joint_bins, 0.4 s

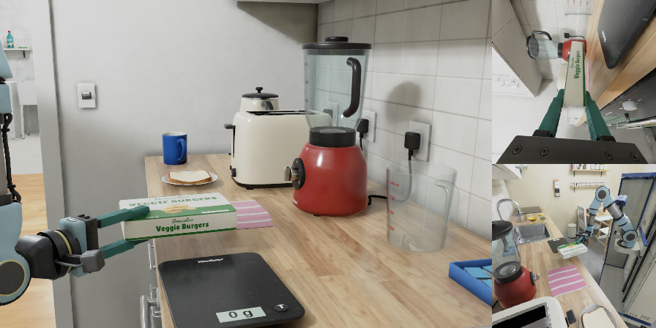R joints 76 34 -9 139 102 94 98, 436 -493 66, 100 -9 0, 0 0 -100, 35. Torso joints 594. Camera -129 -1054 338, 83 52 -21, 54 -84 1

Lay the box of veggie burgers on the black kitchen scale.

145 133 117 100 108 132 154 94 128
